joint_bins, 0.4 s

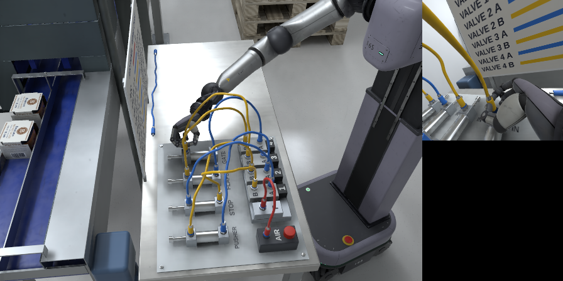R joints 47 25 128 54 107 14 -164, 694 -57 64, 30 87 -38, 95 -33 0, 2, tips 16 28 90, 16 47 92, 6 38 53, -8 36 47. Torso joints 846. Base. Camera 938 657 893, -29 -62 -73, -91 42 -1

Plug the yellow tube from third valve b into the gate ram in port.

129 130 126 130 127 127 132 0 128 123 131 127 133 131 128 128 128 128 128 128 128 128 128 128
